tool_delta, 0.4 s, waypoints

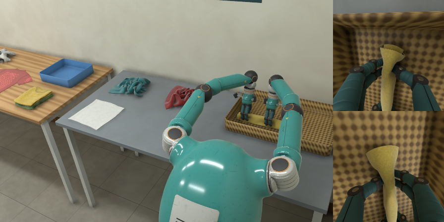R 450 1122 1456, -11 98 -16, -51 -20 -84, 9, tips 0 -12 143, 12 14 146, -12 15 146. L 337 1121 1521, -10 98 -17, 51 19 84, 8, tips 0 12 145, 12 -13 146, -12 -13 147. Base. Camera 1153, -5 56 82, 100 10 0

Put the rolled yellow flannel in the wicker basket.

R501498499507500500492t500504498i500495498m500494497 L500503500494500499507t500506501i500497500m500496500 B500500500
